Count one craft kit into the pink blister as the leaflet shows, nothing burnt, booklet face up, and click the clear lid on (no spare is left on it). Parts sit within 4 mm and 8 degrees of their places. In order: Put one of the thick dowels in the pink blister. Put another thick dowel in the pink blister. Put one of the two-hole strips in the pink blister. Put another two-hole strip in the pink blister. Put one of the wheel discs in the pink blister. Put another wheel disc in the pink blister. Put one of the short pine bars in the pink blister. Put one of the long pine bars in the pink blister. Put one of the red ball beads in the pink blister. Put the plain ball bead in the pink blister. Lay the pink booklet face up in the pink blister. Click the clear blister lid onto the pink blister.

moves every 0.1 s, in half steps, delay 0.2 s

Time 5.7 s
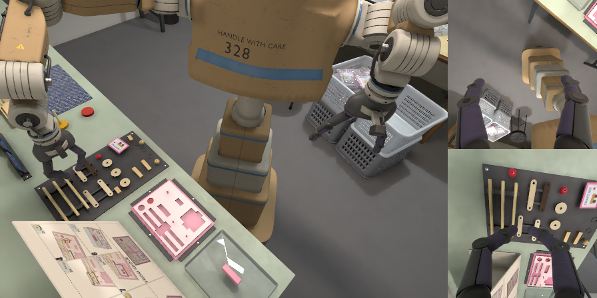C552 R404664349501600501566499575015t500484646i500516646e406569397 L578613346500600500402500519126t500575646i500426647e629527363

R487534496498508502500
R495518497498506500500
hold
R502498502
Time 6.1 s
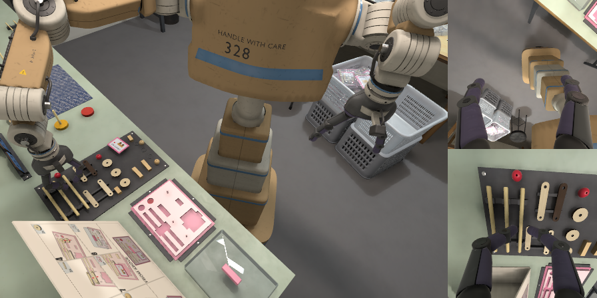C552 R400673347500600500570499571015t500484646i500516646e408575394 L578613346500600500402500519126t500575646i500426647e629527363

hold
hold
R502508502
R502520502
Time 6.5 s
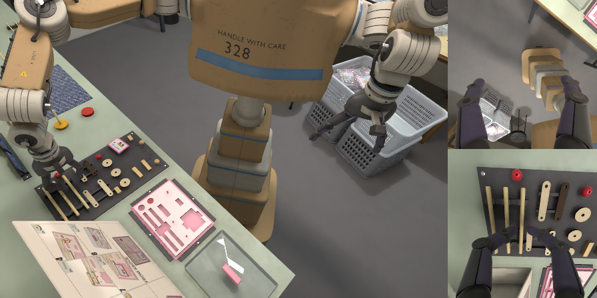C552 R400673347500600500571500571015t500484646i500516646e408575394 L578613346500600500402500519126t500575646i500426647e629527363

R502524502500500502500
R502522502
R502516502
R502508502
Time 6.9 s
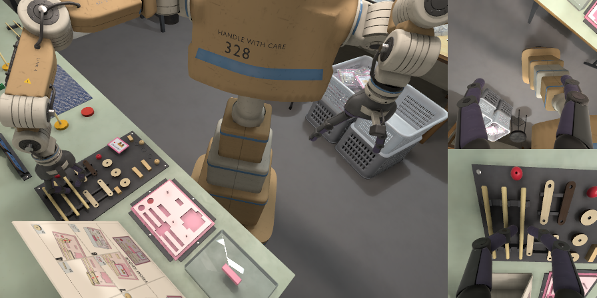C552 R400678347500600500571500571015t500484646i500516646e409579393 L578613346500600500402500519126t500575646i500426647e629527363

hold
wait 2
Rt500505500i500495500
hold
Rt500505500
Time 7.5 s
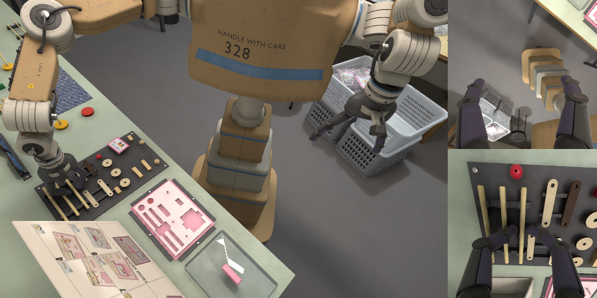C552 R400680347500600500571500571015t500484646i500516646e409580392 L578613346500600500402500519126t500575646i500426647e629527363

Rt500505500i500495500
Rt500503500i500495500
Rt500502499i500499499
R503498504t500504498i500494497
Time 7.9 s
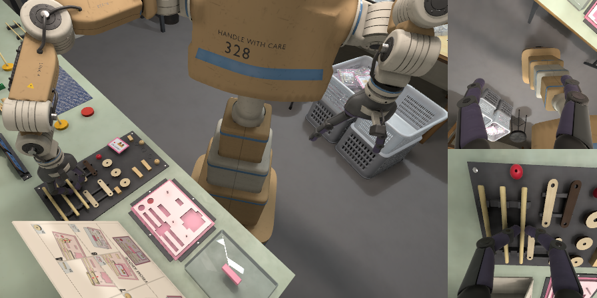C552 R400680347500600500571500571005t500489647i500511647e409580392 L578613346500600500402500519126t500575646i500426647e629527363

Rt500508496i500489495
Rt500509496i500487495
Ri500488495
Rt500509496
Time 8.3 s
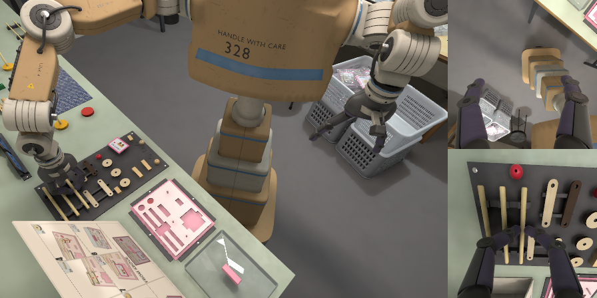C552 R400680347500600500571500571003t500490646i500510646e409580392 L578613346500600500402500519126t500575646i500426647e629527363

hold
hold
R505480503
R508464501
